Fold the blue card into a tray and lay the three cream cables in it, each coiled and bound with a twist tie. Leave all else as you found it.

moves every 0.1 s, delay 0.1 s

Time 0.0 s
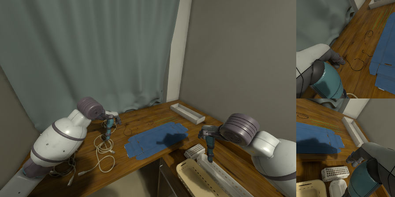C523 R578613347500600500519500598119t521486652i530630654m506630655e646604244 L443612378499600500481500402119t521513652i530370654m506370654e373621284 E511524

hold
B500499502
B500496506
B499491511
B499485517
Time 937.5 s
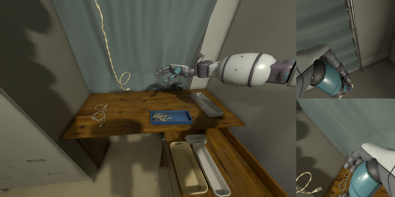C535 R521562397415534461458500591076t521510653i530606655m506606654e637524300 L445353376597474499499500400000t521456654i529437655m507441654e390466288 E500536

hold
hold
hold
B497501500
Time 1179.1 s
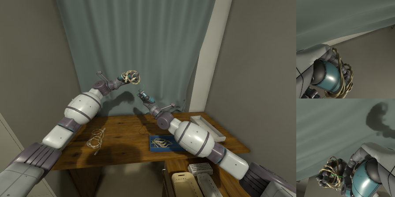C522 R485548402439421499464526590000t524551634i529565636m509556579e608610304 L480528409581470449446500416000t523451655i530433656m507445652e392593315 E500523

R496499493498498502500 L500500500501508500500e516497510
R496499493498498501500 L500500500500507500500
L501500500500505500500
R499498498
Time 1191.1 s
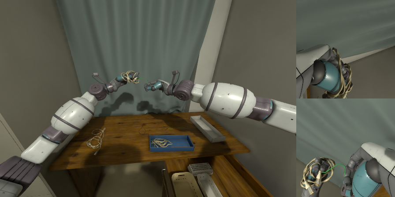C522 R495545405402520506507503600000t524551634i529565636m509556579e633549304 L480528410594471481480500402000t523451655i530432656m507445652e379599304 E500523

R509497499e504468493
R504499499499499498500e501487497 L500500500500501500500
hold
hold
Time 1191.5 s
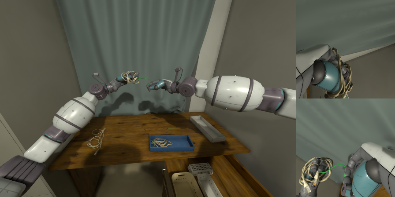C522 R498544404403525503504505600000t524551634i529565636m509556579e635537302 L481528410593471478477500403000t523451655i530432656m507445652e381599305 E500523

L499501501
hold
hold
hold
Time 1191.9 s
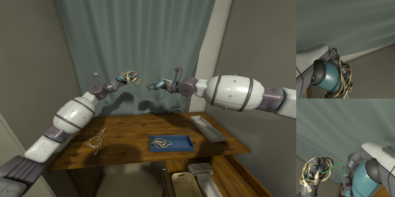C522 R498544404403525503504505600000t524551634i529565636m509556579e635536302 L480528410593471478477500403000t523451655i530432656m507445652e382599305 E500523

R500500500
hold
R502502501
R503504501
R504505501
R504504501
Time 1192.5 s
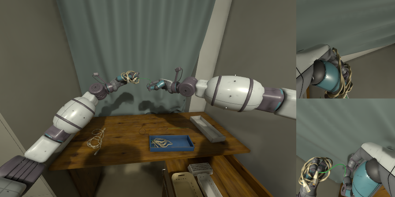C522 R498545404403526503504505600000t524551634i529565636m509556579e636537301 L480528410593471478477500403000t523451655i530432656m507445652e382599305 E500523

hold
R501501500
hold
hold
R497501502
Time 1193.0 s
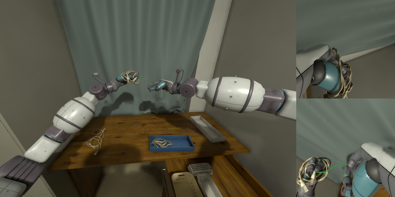C522 R499546405403525503504505600000t524551634i529565636m509556579e636537301 L480528410593471478477500403000t523451655i530432656m507445652e382599305 E500523

R494502505500500499500
R492503507500500498500
R492502507
R492502506499500498500 L500500500
